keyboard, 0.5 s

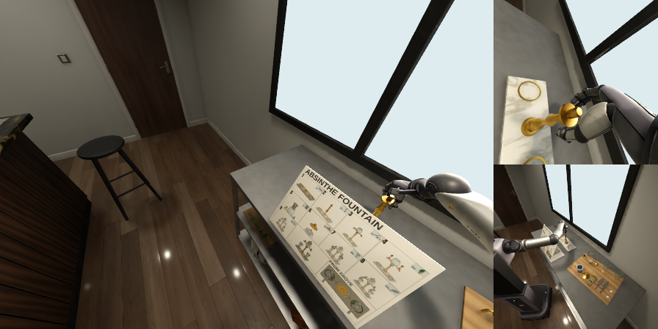R 509 482 362, 0 100 0, 35 0 94, 46, tips 13 10 104, 20 69 105, 5 69 105, -8 34 56. Base. Head 0 41. Camera 690, 0 65 76, 100 0 0

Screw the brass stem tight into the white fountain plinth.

> a1 e12 x15 thumb 0 4 0 index 0 -5 0 middle 0 -5 0
